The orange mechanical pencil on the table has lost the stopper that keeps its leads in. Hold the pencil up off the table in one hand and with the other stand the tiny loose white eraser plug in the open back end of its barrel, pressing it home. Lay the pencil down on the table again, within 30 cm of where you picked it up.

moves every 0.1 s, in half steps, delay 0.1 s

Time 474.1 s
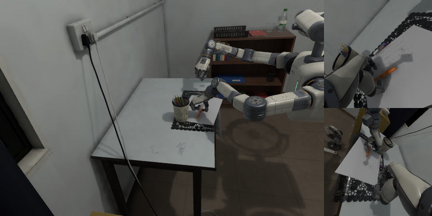C532 R556643553497600502442500418007t518532606i518562608m506544574r490540566l478539560e631616574 L541667499500600500591500458017t517476606i517431608m506456574r490460566l478461560e584618422

L500522500
L500516500
L500514500
L500512500
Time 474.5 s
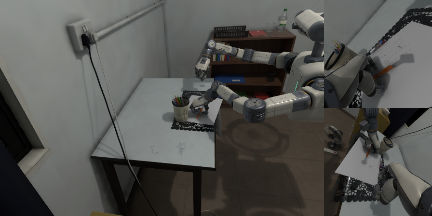C532 R556643553497600502442500418007t518532606i518562608m506544574r490540566l478539560e631616574 L541671499499600500591500458017t517476606i517431608m506456574r490460566l478461560e585620423

hold
L502506499499500498500
hold
hold
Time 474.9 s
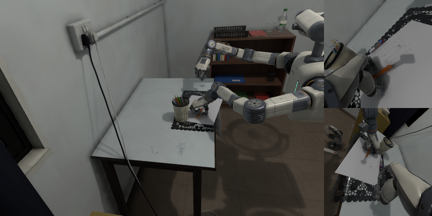C532 R556643553497600502442500418007t518532606i518562608m506544574r490540566l478539560e631616574 L541672499499600500591501458017t517476606i517431607m506456574r490460566l478461560e585620423

hold
L502508499t499500500
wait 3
L502504499i499499502
L502500499t500495500i500504501
hold
Lt501496500i501505500
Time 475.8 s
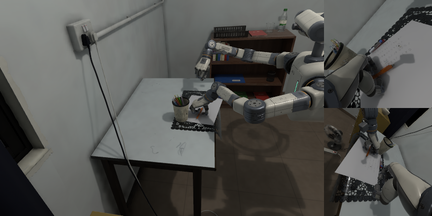C532 R556643553497600502442500418007t518532606i518562608m506544574r490540566l478539560e631616574 L541672499500600500591500458016t517475606i517431608m506456574r490460566l478461560e585620423

Lt501498500i501505500
Li501505500
L500500500t500498500i500505500
Lt500497500i500505500
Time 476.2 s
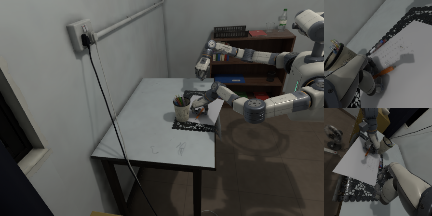C532 R556643553497600502442500418007t518532606i518562608m506544574r490540566l478539560e631616574 L541672499500600500591500458008t518470606i518437608m506456574r490460566l478461560e585620423

Lt500497500i500505500
Lt500497500i501505500
Lt500497500i501505500
Lt500497500i501505500
